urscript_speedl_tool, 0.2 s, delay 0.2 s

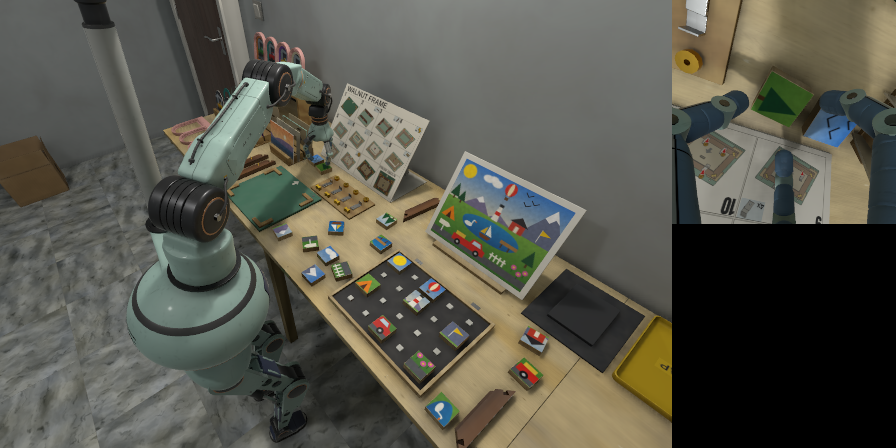R -79 744 1172, 0 100 1, -50 -1 86, 66, tips 0 -41 146, 35 21 146, -36 21 146. Base. Camera 805, -2 69 73, 100 4 0

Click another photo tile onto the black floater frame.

speedl(in_tool([-0.003, -0.007, 0.069, 0.00, 0.00, 0.04]), a=5)
rq_move(137)
set_thumb([0.000, 0.000, 0.000])
set_index([0.000, 0.000, 0.000])
set_middle([0.000, 0.000, 0.000])
set_base([0.000, 0.000, 0.00])
